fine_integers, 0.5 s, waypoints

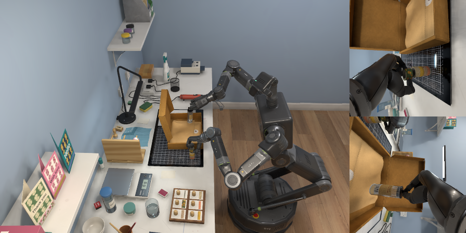R 553 -171 207, 73 -34 -60, 53 83 17, 0, tips 16 40 124, 17 52 126, 6 45 64, -10 43 57, -22 42 52. L 550 118 81, 40 37 -84, -68 73 0, 16, tips 18 -25 106, 17 -68 108, 6 -44 69, -10 -40 61, -21 -40 55. Base. Camera 494 1442 1436, 8 -78 -63, -100 -7 -5
55346,-17098,20653,7066,20977,-1190,0,1562,4029,12417,1709,5171,12576,640,4493,6388,-1041,4266,5735,-2208,4170,5207,54977,11818,8104,-9485,24070,2820,1608,1765,-2463,10617,1716,-6763,10755,591,-4378,6882,-966,-4004,6077,-2119,-3958,5527,0,0,0

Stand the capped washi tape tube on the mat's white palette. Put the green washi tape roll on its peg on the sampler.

55393,-17043,20722,7116,21012,-1121,0,1719,4794,12113,1754,4490,12342,641,4491,6396,-977,4304,5680,-2170,4168,5214,57604,24869,8155,-12400,22952,3696,146,1698,-2842,10506,1787,-6223,10572,639,-4382,6395,-960,-4100,5713,-2138,-4113,5186,-1,-17,1
